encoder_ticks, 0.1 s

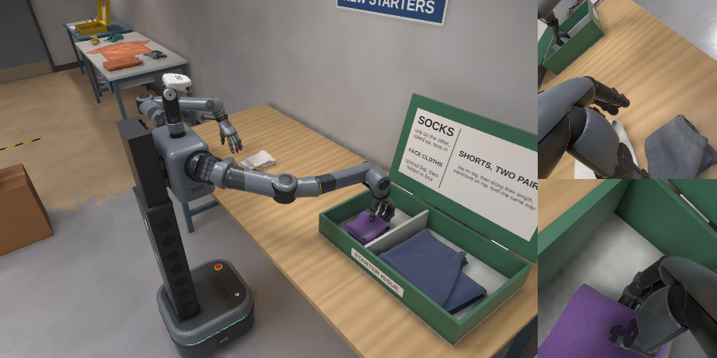R joints 56 64 -45 46 82 -72 -11, 634 -564 50, -32 0 -95, 95 2 -32, 24, tips 19 26 124, 25 67 125, 6 66 124, -14 66 121. L joints 145 126 -147 143 117 -62 -48, 359 227 129, 0 0 -100, -11 99 0, 96, tips 17 13 122, 29 -105 124, 6 -107 125, -18 -107 121. Torso joints 571. Base. Camera -310 -1376 1076, 40 72 -56, 85 -52 -6
2682,2773,1537,2570,2979,1234,1921,24,19,26,124,25,67,125,6,66,124,-14,66,121,3700,3485,377,3681,3384,1341,1503,96,17,13,122,29,-105,124,6,-107,125,-18,-107,121,571,0,0,2048

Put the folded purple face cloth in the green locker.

2690,2760,1547,2549,2978,1268,1907,34,19,18,123,25,72,125,6,72,124,-15,72,121,3700,3485,377,3680,3384,1341,1503,96,17,13,122,29,-106,124,6,-107,125,-18,-107,121,571,0,0,2048
